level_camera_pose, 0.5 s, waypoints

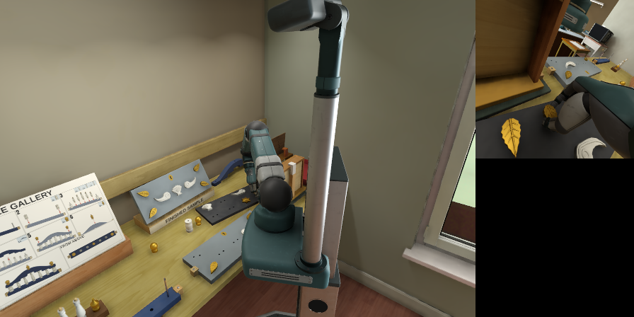R 73 792 1271, 26 96 -6, -22 0 -98, 15, tips 15 25 124, 15 67 126, 7 43 68. Base. Camera 833, -2 42 91, 100 4 0
R518698568526596494478500402015t500500500i500500500m500500500 B500500500

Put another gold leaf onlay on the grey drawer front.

R508690553529596496486500401000t501515496i502485496m500501496
